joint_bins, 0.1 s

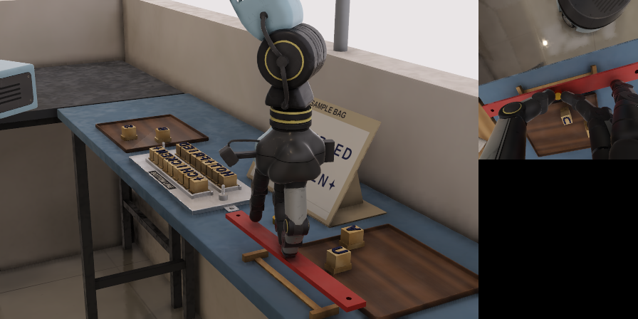R joints 80 42 0 109 0 29 -118, 169 -620 78, 0 0 -100, 78 63 0, 9, tips 0 -18 175, 30 102 173, 0 14 177, -30 99 175. Torso joints 556. Camera -701 -1039 535, 82 47 -33, 50 -87 0

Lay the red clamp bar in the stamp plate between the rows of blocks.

125 125 128 133 128 126 131 0 128 128 128 128 128 128 128 128 128 128 128 128 128
